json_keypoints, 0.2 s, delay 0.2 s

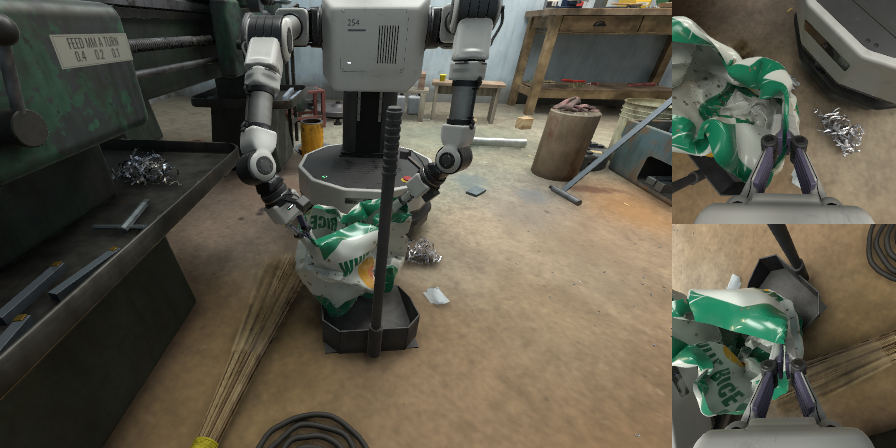R 652 -127 284, -2 50 -86, 79 -52 -33, 1. L 448 94 292, -32 -53 -79, -78 61 -9, 1. Camera 1303 -1 733, -85 -8 -52, -10 100 0
{"right": {"points": [654.3, -187.7, 387.9, 643.6, -121.9, 287.6, 659.8, -132.7, 280.9]}, "left": {"points": [487.1, 157.6, 386.0, 440.0, 100.7, 290.9, 456.5, 87.8, 292.8]}}

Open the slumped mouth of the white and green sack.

{"right": {"points": [654.4, -187.7, 388.0, 643.8, -122.2, 287.6, 659.6, -132.6, 281.1]}, "left": {"points": [487.4, 157.5, 386.0, 440.7, 100.2, 290.9, 456.3, 88.0, 292.7]}}
